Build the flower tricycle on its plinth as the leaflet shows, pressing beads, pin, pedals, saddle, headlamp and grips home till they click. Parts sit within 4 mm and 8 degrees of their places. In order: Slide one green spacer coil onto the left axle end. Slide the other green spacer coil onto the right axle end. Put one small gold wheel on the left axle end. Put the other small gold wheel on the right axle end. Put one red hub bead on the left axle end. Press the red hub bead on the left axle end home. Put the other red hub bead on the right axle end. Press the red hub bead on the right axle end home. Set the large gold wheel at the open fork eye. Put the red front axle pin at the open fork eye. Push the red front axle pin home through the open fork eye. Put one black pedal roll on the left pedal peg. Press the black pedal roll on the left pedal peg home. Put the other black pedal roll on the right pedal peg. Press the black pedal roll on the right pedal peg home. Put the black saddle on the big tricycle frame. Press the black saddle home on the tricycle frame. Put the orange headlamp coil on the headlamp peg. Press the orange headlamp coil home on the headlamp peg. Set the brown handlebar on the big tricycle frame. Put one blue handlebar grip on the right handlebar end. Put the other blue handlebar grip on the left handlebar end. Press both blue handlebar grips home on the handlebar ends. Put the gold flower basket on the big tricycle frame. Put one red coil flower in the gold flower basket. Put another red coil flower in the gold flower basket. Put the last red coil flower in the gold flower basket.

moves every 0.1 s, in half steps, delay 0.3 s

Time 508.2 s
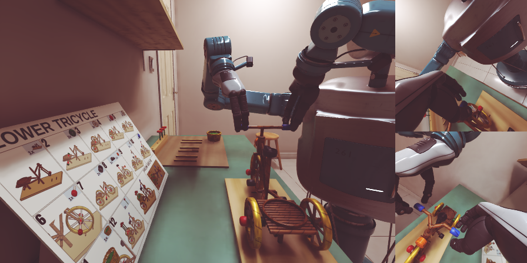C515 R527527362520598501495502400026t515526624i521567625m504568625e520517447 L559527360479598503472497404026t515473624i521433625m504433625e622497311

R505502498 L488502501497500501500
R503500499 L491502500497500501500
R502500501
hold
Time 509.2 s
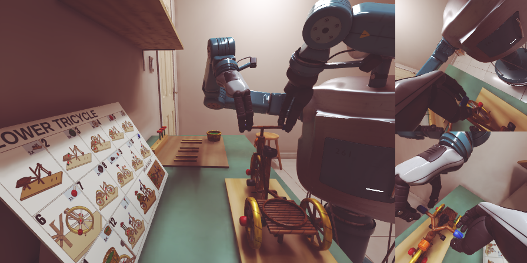C515 R529527361520598500496500400024t515527624i521566625m504566625e520516448 L556528360478598501471494404024t515473624i521434625m504434625e620497315

Ri500496500m500497500 Lm500503500
Ri500499500m500499500 Lt499500500i500501500m500501500
Rt500503499i500499499m500499499 Lt500496499i500504499m500501499
Rt501506498i500497499m500498499 Lt500493498i500505498m500502499
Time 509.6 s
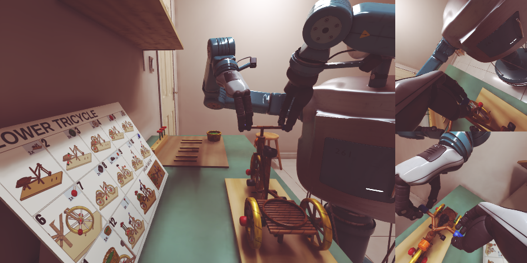C515 R529527361520598500496501400014t515532624i521561625m504560625e520516448 L556528360478598501471494404014t516468624i521439626m504440626e620497315

hold
Rt500506498i500497499m500497499 Lt500493498i499506498m500502499
hold
Rt500505499
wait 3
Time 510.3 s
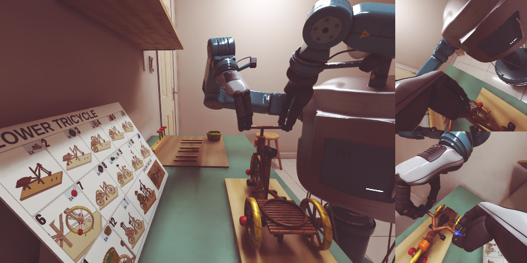C515 R529527361520598500496501400010t515534624i521559624m504559625e520516448 L556528360478598501471494404010t515467624i521440625m504442624e620497315

hold
R498500499
L502500501
R496500500 L504500502
R496500500 L504500500
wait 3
R498500499500498500500 L502500501501498498500
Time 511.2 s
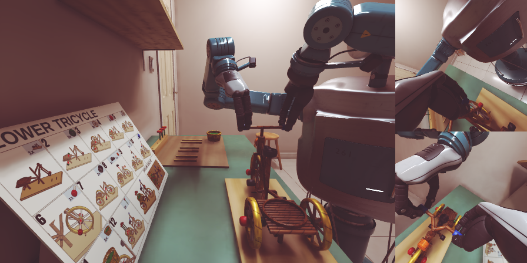C515 R529527361520598500496500400010t516534624i521558624m504559625e520516448 L556528360478598501472494404011t515467624i520440625m504443624e620497314

R501500498500496500500 L501500503501496498500
R501502498500496500500 L501500503500496500500
R503502499500496500500 L499500502500496500500
R503500499
hold
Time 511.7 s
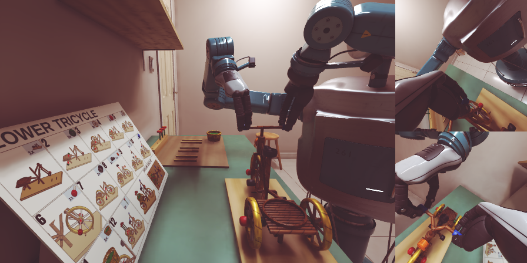C515 R529527361520598500497500400010t516534624i521558624m504559625e520516447 L556528360479598501473495404011t515467624i520440625m504443624e620497314

hold
Rt500503499i500499500m500498499 Lt501497499i500503499
Rt501500500i500499500m500499500 Lt499500500i500501500
Rt500499500i500501500m500501500 Lt500501500i500499500m500499500
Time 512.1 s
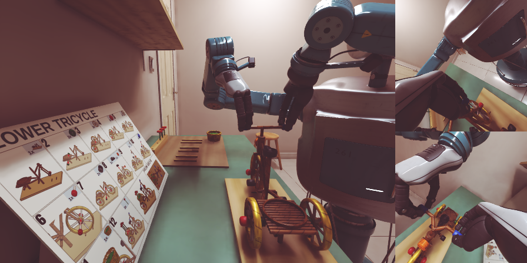C515 R529527361520598500499500400010t515534624i521558624m504559625e520516447 L556528360479598500475495403011t515467624i520440625m504443624e620497314

Rt500498500i500502500m500502500 Lt500502500i500498500m500498500
Rt500498500i500503500m500503500 Lt500502500i500497500m500497500
Rt500497500i500503500m500503500 Lt500503500i500497500m500496500
Rt500493500i500507500m500508500 Lt500506500i500493500m500491501
Ri500507501 Lm500492501
Lm500494501
Ri500503501 Lm500497500
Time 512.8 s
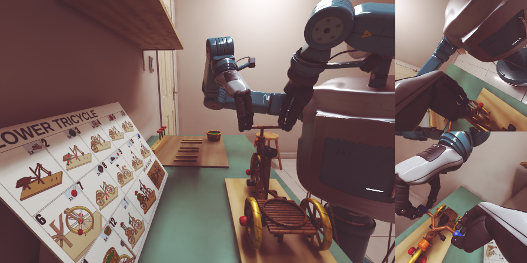C515 R529527361520598500499500400017t516530624i521562624m504563625e520516447 L556528360479598500475495403018t515471624i520437625m504439624e620497314

Li501499500
Lm500499500
hold
hold
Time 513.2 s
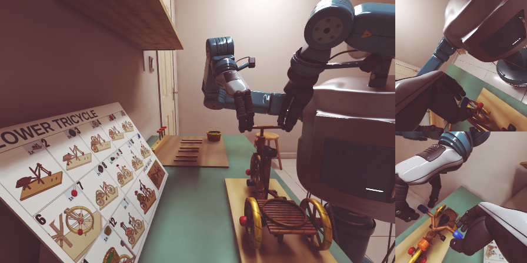C515 R529527361520598500499500400029t515525624i522568625m504569625e520516447 L556528360479598500475495403029t515475624i521431625m504431625e620497314

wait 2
R498496499 L502496501
R498488499 L503488499
R496476500 L505476498
R494462499 L509464500e507476508
R491460500 L508460502
R494468499 L506468501
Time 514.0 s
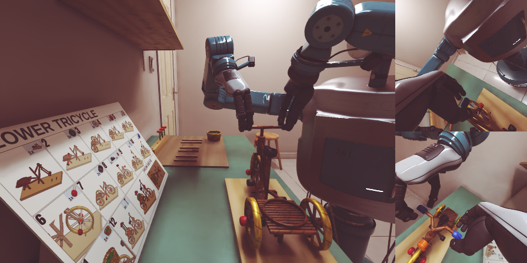C515 R529526361520598500499500400029t515525624i522569625m504569625e520516447 L557527360479598500475495403030t515475624i521431625m504431625e620496314

R496484500 L504484500
R498494499
hold
hold
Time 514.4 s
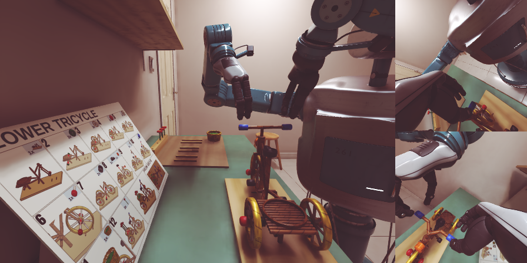C515 R528519361520598500499500400029t515525624i522569625m504569625e520512444 L558519361479598500475495403030t515475624i521431625m504431625e621492316

R500500500
Ri500501500
Rt499495501i499506501m500497498
Rt499485502i497518502m501483486
Rt500473501i496528500m501476469
Rt501471499i495529497m502479460
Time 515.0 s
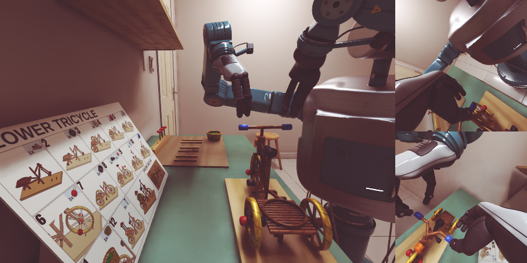C515 R527518361520598500499500400029t515525624i522569625m504569625e520512443 L558519360479598500475495403030t515475624i521431625m504431625e622492316

Rt500476497i496520496m501492468
Rt500487497m501499480
Rm500500491
Rm500500495
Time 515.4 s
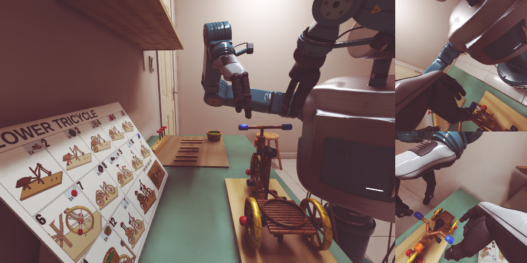C515 R528518361520598500499500400054t515501626i518596626m505545595e520512443 L558519360479598500475495403030t515475624i521431625m504431625e622492316

hold
Rm500500499
hold
hold
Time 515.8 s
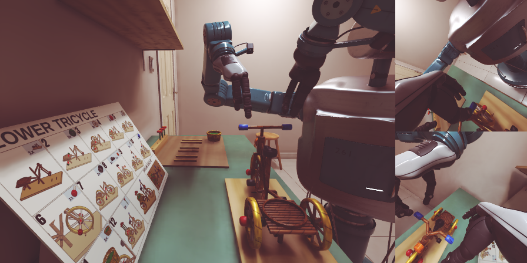C515 R527518361520598500499500400071t515488623i515606624m506544575e520512443 L558519360479598500475495403030t515475624i521431625m504431625e622492316

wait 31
R499498511t500501501i500498501 L502502495498500504500
R499496526501500503500 L503506488498502508500
R502492549503498503500 L506514477500502515500
R503488572505498504500 L511522466498502523500
R502488591505498504500 L516528455497504530500
R502492602505498504500 L519530449496504533500e560518426
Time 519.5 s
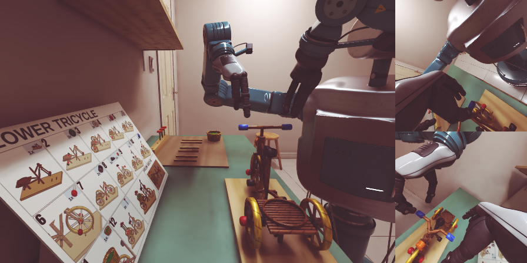C515 R527518363519598500499501400071t515489623i515605624m506544574e520512445 L559519359476597500474493404030t515475624i521431625m504431625e623492314

R501498608505500504500 L517534448496504533500e567522430
R498502611505502504500 L518534447498506534500e565530435
R496506610503502503500 L518532447498506534500e564534441
R496508610501502503500 L517532448496504533500
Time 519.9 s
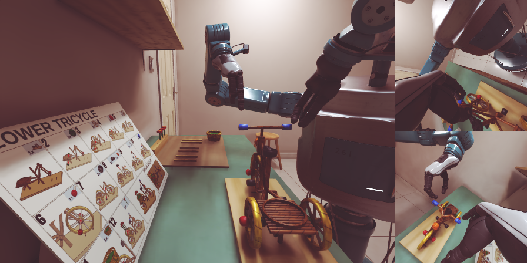C515 R528516384516599504500504400070t515489623i515604624m506544574e524515463 L561525349454589498475485404030t515475624i521431625m504431625e636496296

R493512611498504504500 L514532454497504530500
R490514610498506504500 L512528459497504525500
R490514610496508505500 L509518471498502519500
R490516610496508505500e569528566 L506512483499502513500
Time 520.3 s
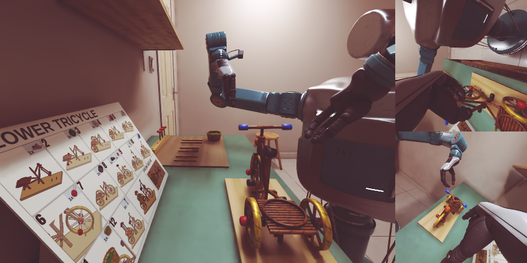C515 R527517405513599504498504400070t515489623i515604624m506544574e531517477 L564531339436576498476477406030t515475624i521431625m504431625e647502287

R490518610496508505500 L502506492
R488522609496508505500
R489526607498508505500
R489528605499506506500e583506545
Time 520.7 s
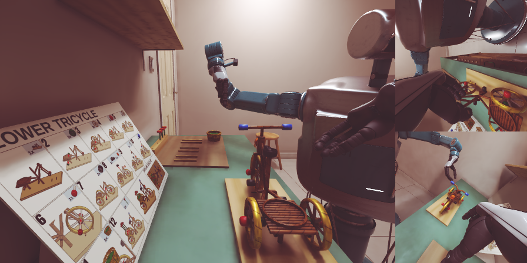C515 R525520428510600500493501400070t515489623i515604624m506544574e546523493 L565535333425566499478473406030t515475624i521431625m504431625e655509281

R492532604499506506500e589488541
R495536603499506506500e594478534
R495544599502504505500e580486523
R495548597502502505500
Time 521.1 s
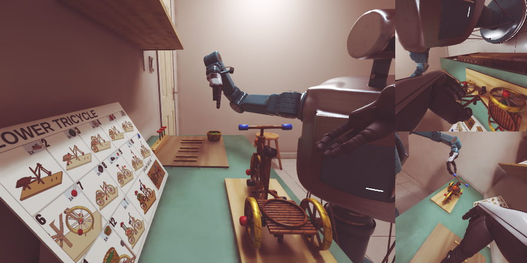C515 R522525451506600496487497401070t515489623i515604624m506544574e562528503 L565535332425566499477473407030t515475624i521431625m504431625e655509281

R497556593502500505500
R499562590503500503500e534510507 L500500500
R499568583505500502500e532498506
R500572577506498501500e527504504
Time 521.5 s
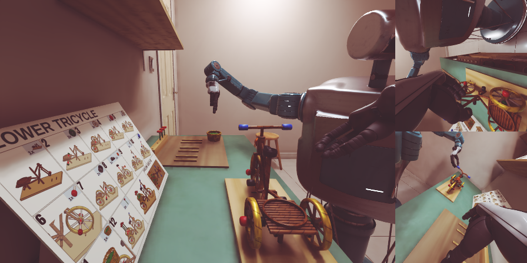C515 R521536474501600496484496401070t515489623i515604624m506544574e580527509 L565535332425566499477473407030t515475624i521431625m504431625e655509281

R501572564
R500564548504498502500
R500548529504500502500
R500530513
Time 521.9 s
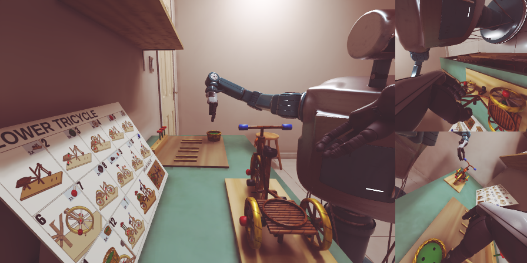C515 R521549490500600498485498401070t515489623i515604624m506544574e585528510 L565535332425566499477473407030t515475624i521431625m504431625e655509281

R500514504
hold
hold
hold
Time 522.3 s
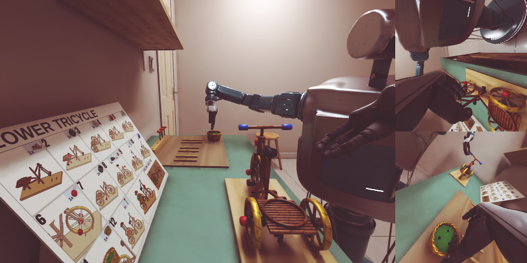C515 R521559497500600499486499401070t515489623i515604624m506544574e587531510 L565535332425566499477473407030t515475624i521431625m504431625e655509281

hold
R503506499
R503514499
R505526498
R508534497
R507534499
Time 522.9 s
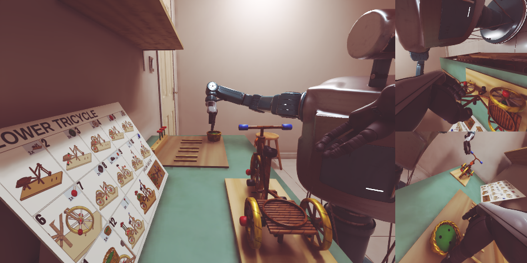C515 R522560497500600500486500401070t515489623i515604624m506544574e587531510 L565535332425566499477473407030t515475624i521431625m504431625e655509281

R504530500
R503520499
R500512500
hold
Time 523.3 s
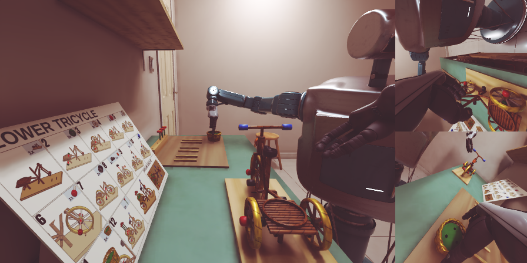C515 R523567497500600500486500401070t515489623i515604624m506544574e590534510 L565535332425566499477473407030t515475624i521431625m504431625e655509281

hold
hold
Rt500508501i500495501
hold
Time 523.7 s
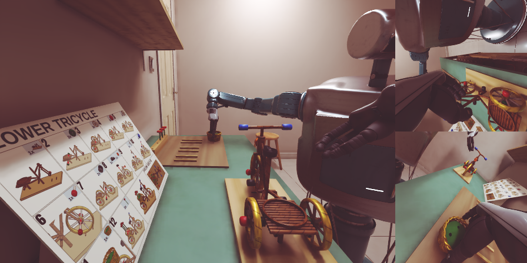C515 R523570497500600500486500401070t515489623i515604624m506544574e590535509 L565535332425566499477473407030t515475624i521431625m504431625e655509281

Ri500495501
Rt500504500i500495500
Rt500504500
Rt500504500i500496500
Rt500504500i500496500
Rt500504500i500496500
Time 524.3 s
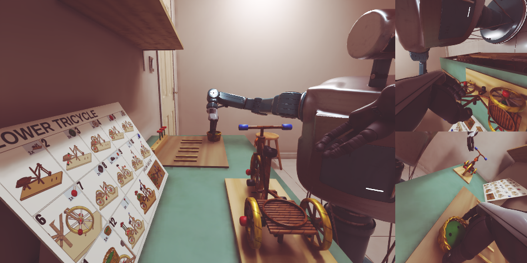C515 R523570497500600500486500401055t515499625i515595626m506544574e590535510 L565535332425566499477473407030t515475624i521431625m504431625e655509281

Rt500501500i500501500
Rt500504501i500497501m500500499
Rt500508501i500492501m500500497
Rt500510501i500489501
R500498500t500510500m500500497
R500492500m500500497
R499480497m500500497
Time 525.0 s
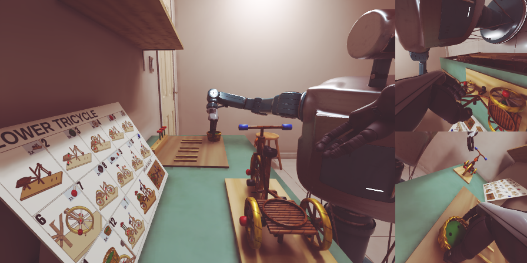C515 R523570497500600500486500401050t515503625i515592626m506544572e590535509 L565535332425566499477473407030t515475624i521431625m504431625e655509281

R495468496502498501500m500500497
R482462485502496501500m500500497
R464462473499494502500
R446466455498490505500m500500497
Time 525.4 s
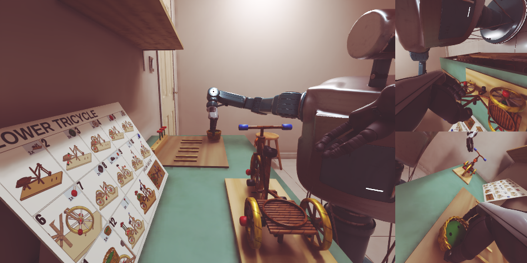C515 R523566497500600500486500401049t515503625i515591626m506544568e590534510 L565535332425566499477473407030t515475624i521431625m504431625e655509281

R431474440498486508500
R423478428500484509500m501500497
R425480419500484509500
R432478412499484506500m500501498
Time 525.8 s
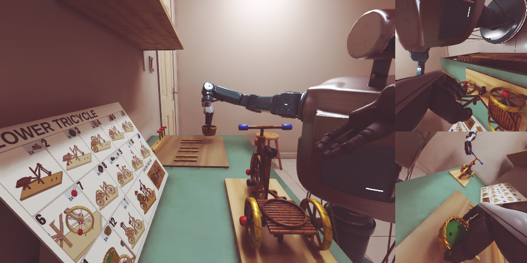C515 R514559490497600499492499400049t515503625i515591626m506544565e582531509 L565535332425566499477473407030t515475624i521431625m504431625e655509281

R439476406499484506500
R446476401500482504500
R454476400501482503500
R461476397499482502500
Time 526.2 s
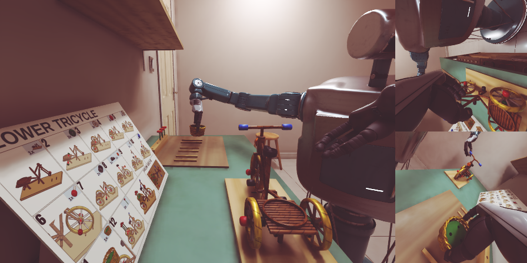C515 R499555472492600499504499400050t515503625i515591626m507545563e566528505 L565535332425566499477473407030t515475624i521431625m504431625e655509281

R469476394499482502500
R476478390500484500500
R481480388501484498500
R489480389499484497500
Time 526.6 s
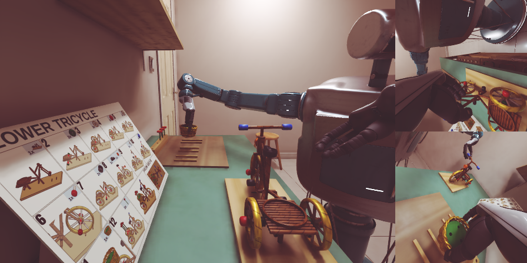C515 R488549448491600498519500402050t515503625i515591626m506545562e547524494 L565535332425566499477473407030t515475624i521431625m504431625e655509281

R496480388499484497500
R501482388499484497500
R508486387499484497500
R514490388500484496500e462488434
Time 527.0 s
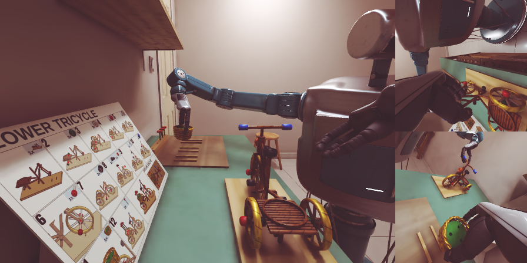C515 R486545424493600497530499405050t515503625i515591626m506545562e534522481 L565535332425566499477473407030t515475624i521431625m504431625e655509281

R520490388500486496500e465486431
R527490389499486497500e471484434
R535494390499486497500e475490434
R540494393499486497500
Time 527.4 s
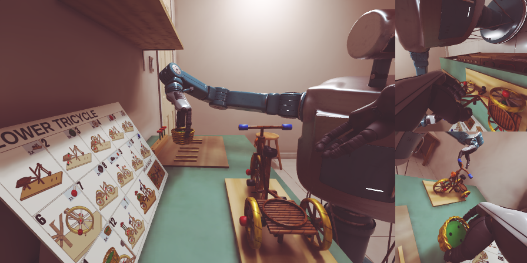C515 R488542403496600497540499408050t515503625i515591626m506545562e527520470 L565535332425566499477473407030t515475624i521431625m504431625e655509281

R544496395500486496500
R549496397499488497500
R555498400501488498500
R560498402501486498500e494490431
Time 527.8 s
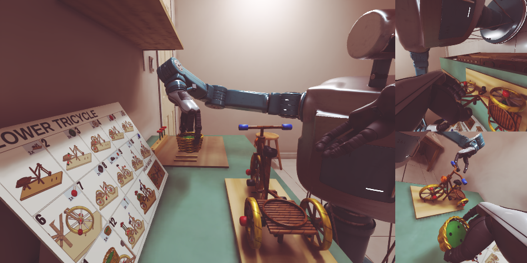C515 R497541377499600497550498414050t515503625i515591626m506545562e520517451 L565535332425566499477473407030t515475624i521431625m504431625e655509281

R565498406500486500500e497488430
R568498408500486500500e501490430
R573498412500486500500e505492427
R577500414500484500500e509492427
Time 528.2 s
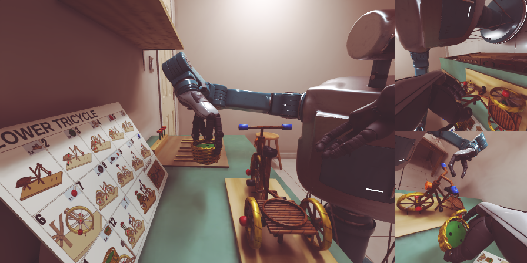C515 R507541359501600498557498418050t515503625i515591626m506545562e519516439 L565535332425566499477473407030t515475624i521431625m504431625e655509281

R581500418500484500500e513492429
R581502423500486500500e515494428
R578508430502488501500e519494430
R566520442502488501500
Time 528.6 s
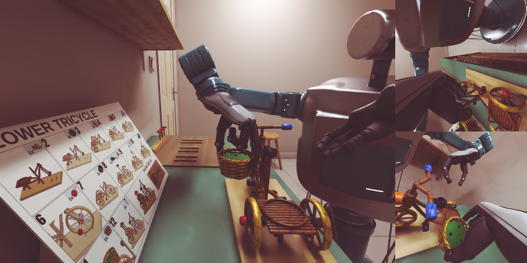C515 R525540338501600499567499426050t515503625i515591626m506545562e520514420 L565535332425566499477473407030t515475624i521431625m504431625e655509281

R550532457500490500500
R530538474
R512534488
R503522497
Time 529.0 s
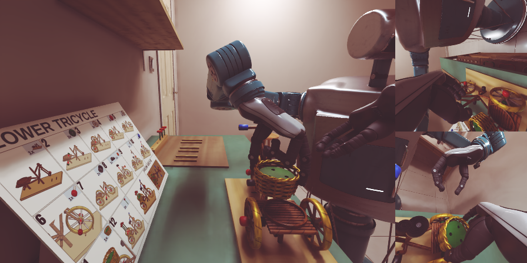C515 R539544325500600500573500432050t515503625i515591626m506545562e524514407 L565535332425566499477473407030t515475624i521431625m504431625e655509281

hold
hold
hold
hold
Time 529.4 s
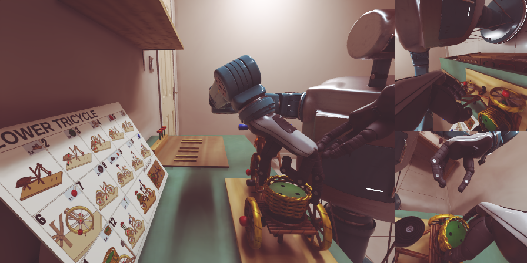C515 R541549324500600500574500432050t515503625i515591626m506545562e524517407 L565535332425566499477473407030t515475624i521431625m504431625e655509281

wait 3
Re500486504
Re502466505
Re505452509
R500500500e507450508
Re509454504
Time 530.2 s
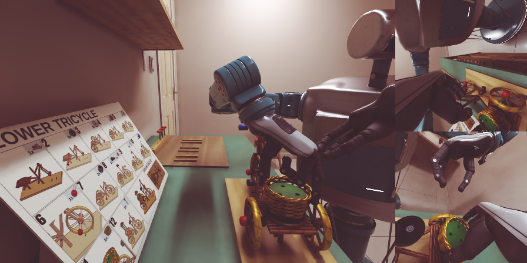C515 R541549324500600500574500432050t515503625i515591626m506545562e524514407 L565535332425566499477473407030t515475624i521431625m504431625e655509281

Re512456503
Re515452500
Re517452497
Re520456496 Le500500500
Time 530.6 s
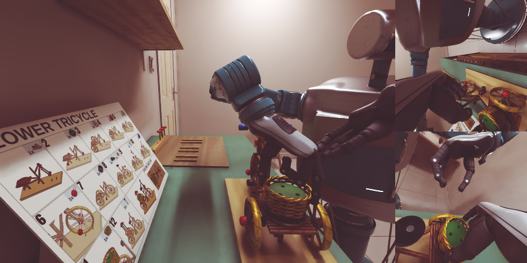C515 R541549324500600500574500432050t515503625i515591626m506545562e525506408 L565535332425566499477473407030t515475624i521431625m504431625e655509281

R500500500e520460496
Re519466493
hold
hold
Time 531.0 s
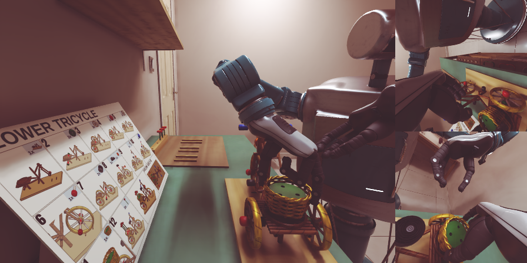C515 R541549324500600500573500432050t515503625i515591626m506545562e529497408 L565535332425566499477473407030t515475624i521431625m504431625e655509281

hold
hold
hold
R498502499
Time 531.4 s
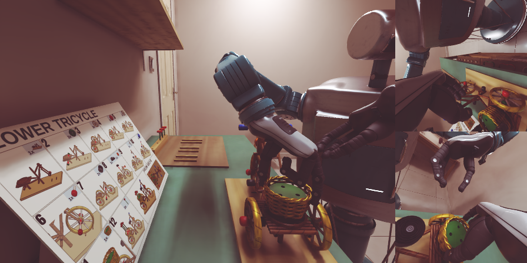C515 R541550324500600500574500432050t515503625i515591626m506545562e531492407 L565535332425566499477473407030t515475624i521431625m504431625e655509281

R498504499e492514503
R498506499497498501500
R497508501
R499508502e495508502
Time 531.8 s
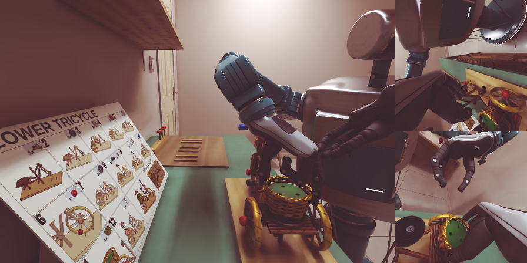C515 R541549324500600500573500432050t515503625i515591626m506545562e531492407 L565535332425566499477473407030t515475624i521431625m504431625e655509281

R500508500e494512504
R500506500e493514501
R500506500e492514503
hold
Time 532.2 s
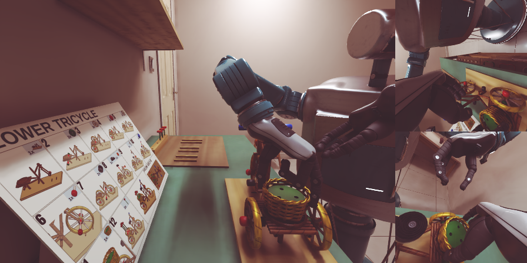C515 R540551324500600499574499433050t515503625i515591626m506545562e530495408 L565535332425566499477473407030t515475624i521431625m504431625e655509281

hold
hold
hold
R500502500e497506501
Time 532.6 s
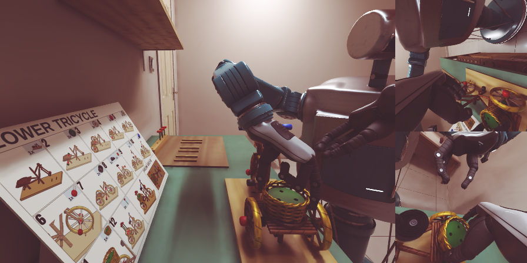C515 R540552324500600498574499433050t515503625i515591626m506545562e528497408 L565535332425566499477473407030t515475624i521431625m504431625e655509281

Re495512502 Le498506499
R500502500 Le502496501
R500502500
hold
hold
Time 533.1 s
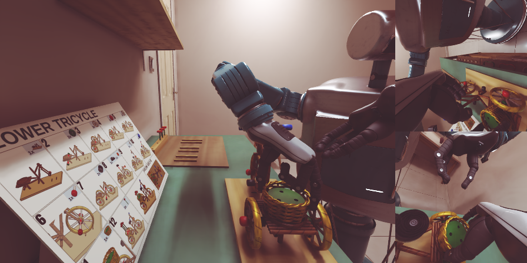C515 R540552324500600499574499433050t515503625i515591626m506545562e528499409 L565535332425566499477473407030t515475624i521431625m504431625e655509281

hold
hold
Rt500508501i501492501
Rt500504500i500496500
